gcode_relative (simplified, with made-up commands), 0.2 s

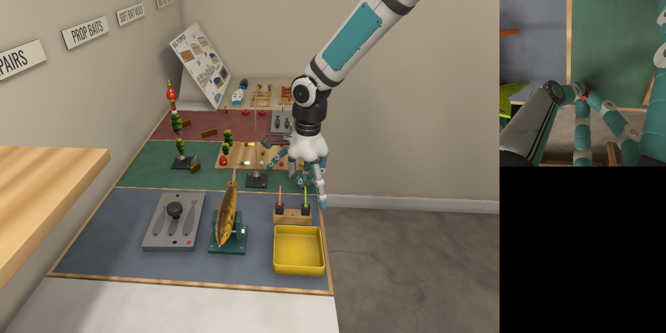R 572 -120 28, -1 1 -100, -45 -90 0, 4, tips 0 -9 147, 102 -33 138, 7 9 147, -6 9 147, -102 -33 138. Base. Camera 368 517 529, 41 -72 -56, -88 -48 -3

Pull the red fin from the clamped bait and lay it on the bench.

G91 G1 X0.3 Y-0.5 Z-4.0 A0.0 B0.0 C0.0 S0.0
M100 (index) 1.6 -1.0 -0.7
M100 (middle) 0.2 0.1 1.0
M100 (little) -1.6 -0.3 -0.7
